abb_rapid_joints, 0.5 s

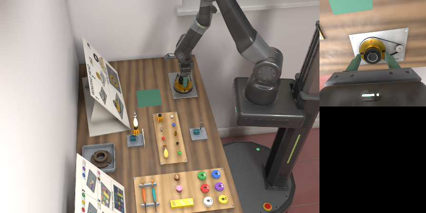R joints 15 47 109 0 24 156, 416 -160 65, 0 0 -100, 15 -99 0, 72. Torso joints 528. Camera 466 1254 1341, 4 -69 -72, -100 -5 0
MoveAbsJ [14.6,47.1,108.5,0.2,24.4,156.5], vmax, fine, tool0;
g_MoveTo 71.9;
Set_torso [528.2];

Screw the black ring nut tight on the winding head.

MoveAbsJ [14.7,40.5,108.5,0.2,31.1,156.6], vmax, fine, tool0;
